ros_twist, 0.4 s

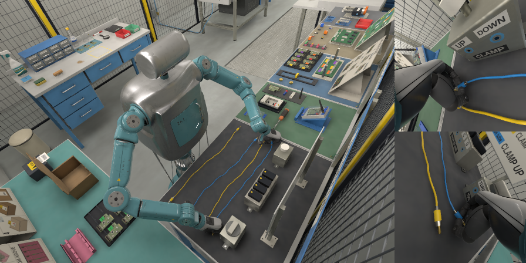R 474 -293 -4, 9 -15 -98, 75 66 -4, 0, tips 18 35 105, 19 56 106, 6 43 72. L 456 328 -3, -14 11 -98, -75 -66 3, 0, tips 18 -35 105, 19 -57 107, 6 -43 73. Base. Camera 712 -499 1056, -49 46 -74, 77 62 -13

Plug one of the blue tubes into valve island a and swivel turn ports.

right_twist: {linear: {x: -0.003, y: -0.002, z: 0.013}, angular: {x: 0.00, y: 0.00, z: 0.00}}
right_gripper: {position: 0.000}
right_thumb: {thumb_x: -0.003, thumb_y: -0.025, thumb_z: 0.018}
right_index: {index_x: -0.006, index_y: 0.020, index_z: 0.022}
right_middle: {middle_x: 0.000, middle_y: 0.000, middle_z: -0.010}
left_twist: {linear: {x: -0.006, y: 0.004, z: 0.012}, angular: {x: 0.00, y: 0.00, z: 0.02}}
left_gripper: {position: 0.000}
left_thumb: {thumb_x: 0.001, thumb_y: -0.007, thumb_z: 0.000}
left_index: {index_x: 0.001, index_y: 0.008, index_z: -0.002}
left_middle: {middle_x: 0.000, middle_y: 0.000, middle_z: -0.007}
cmd_vel: {linear: {x: 0.000, y: 0.000}, angular: {z: 0.000}}
